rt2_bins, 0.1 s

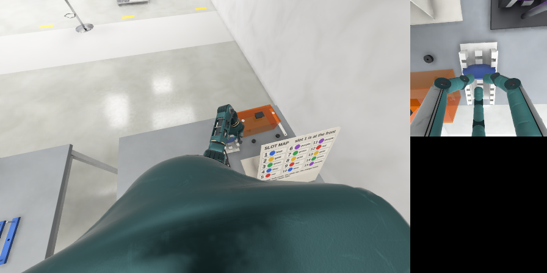R 428 -291 946, 3 -3 -100, 58 81 0, 21, tips 0 -19 152, 16 9 153, -16 9 152. Base. Camera 91 -18 1720, 44 -13 -89, -28 -96 0

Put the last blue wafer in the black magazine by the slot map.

0 129 128 126 130 130 129 220 128 128 128 128 128 128 128 128 128 128 128 128
